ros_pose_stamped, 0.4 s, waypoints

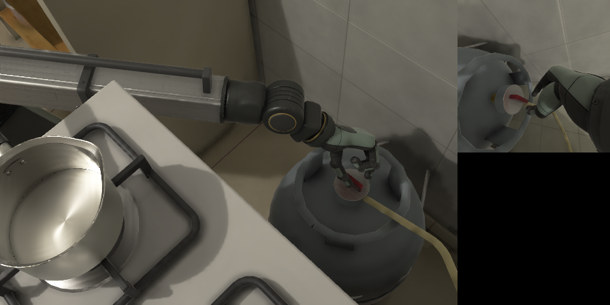R 904 339 526, 43 -36 -83, 59 81 -4, 14, tips 15 27 124, 15 67 125, 6 44 74, -10 40 66. Camera 1007 -76 1411, -35 34 -87, 84 52 -14
pose: {position: {x: 0.9045, y: 0.3395, z: 0.5263}, orientation: {x: 0.291, y: 0.911, z: -0.110, w: 0.273}}
gripper: {position: 0.0139}
thumb: {thumb_x: 0.0146, thumb_y: 0.0265, thumb_z: 0.1243}
index: {index_x: 0.0149, index_y: 0.0672, index_z: 0.1252}
middle: {middle_x: 0.0061, middle_y: 0.0435, middle_z: 0.0741}
ring: {ring_x: -0.0099, ring_y: 0.0402, ring_z: 0.0660}

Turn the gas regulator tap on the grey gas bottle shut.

pose: {position: {x: 0.9091, y: 0.3378, z: 0.5001}, orientation: {x: 0.291, y: 0.910, z: -0.110, w: 0.273}}
gripper: {position: 0.0028}
thumb: {thumb_x: 0.0156, thumb_y: 0.0377, thumb_z: 0.1224}
index: {index_x: 0.0159, index_y: 0.0571, index_z: 0.1233}
middle: {middle_x: 0.0061, middle_y: 0.0435, middle_z: 0.0731}
ring: {ring_x: -0.0100, ring_y: 0.0402, ring_z: 0.0656}
